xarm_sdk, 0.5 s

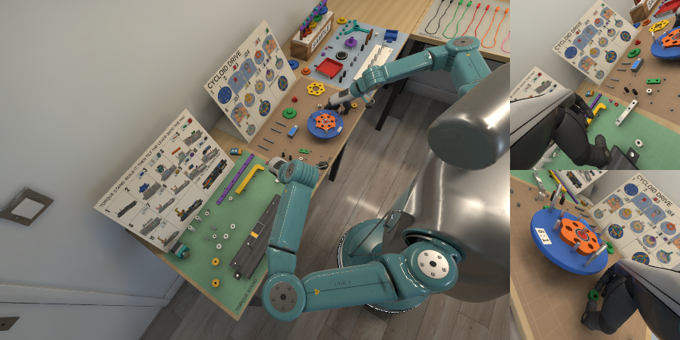R 508 -294 -5, 0 0 -100, 93 36 0, 9, tips 17 29 106, 18 62 107, 6 44 75. L 516 143 125, 0 0 -100, -95 30 0, 22, tips 17 -21 107, 17 -72 108, 6 -43 75. Base. Camera 286 461 916, 36 -33 -87, -82 -55 -13
right.set_servo_cartesian([508.4, -293.6, -4.5, 179.9, 0.0, 111.2])
right.set_gripper_position(76)
right.move_thumb(17.3, 29.4, 106.3)
right.move_index(17.8, 62.4, 107.3)
right.move_middle(6.4, 43.6, 74.6)
left.set_servo_cartesian([515.5, 142.7, 124.8, -179.9, -0.1, -107.6])
left.set_gripper_position(194)
left.move_thumb(16.5, -20.8, 106.9)
left.move_index(16.6, -72.2, 107.6)
left.move_middle(6.1, -43.3, 74.6)
base.move(0.0, 0.0, 0.0)

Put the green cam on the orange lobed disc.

right.set_servo_cartesian([508.1, -293.7, -5.6, 180.0, 0.0, 111.2])
right.set_gripper_position(36)
right.move_thumb(17.7, 31.6, 105.0)
right.move_index(18.4, 58.9, 106.0)
right.move_middle(6.4, 43.5, 71.1)
left.set_servo_cartesian([515.9, 142.5, 124.8, -179.9, -0.1, -107.6])
left.set_gripper_position(193)
left.move_thumb(16.0, -21.2, 107.1)
left.move_index(16.2, -72.2, 107.6)
left.move_middle(6.1, -43.3, 73.8)
base.move(0.0, 0.1, 0.0)
